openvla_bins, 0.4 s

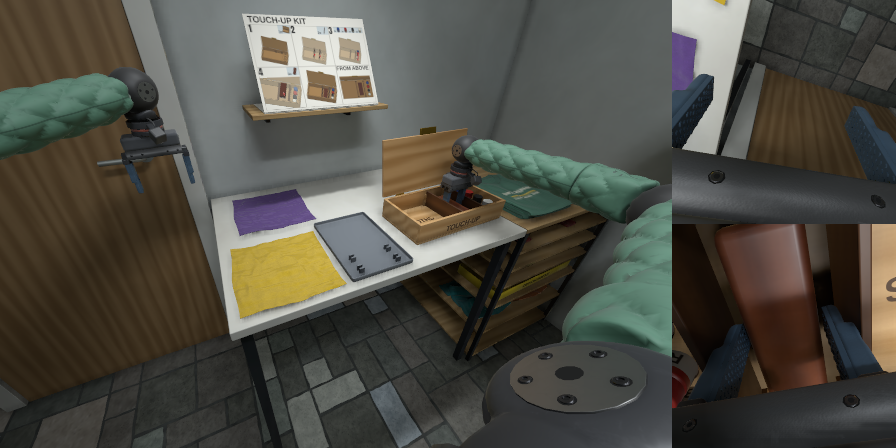R 427 -70 1002, 0 84 54, -90 23 -37, 58. L -426 -104 682, 0 84 54, -86 27 -43, 104. Base. Head -35 32. Camera 522, 0 -84 -54

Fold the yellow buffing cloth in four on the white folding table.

121 87 97 128 124 125 126 147 144 128 128 166 152 223 128 128 128 128 128
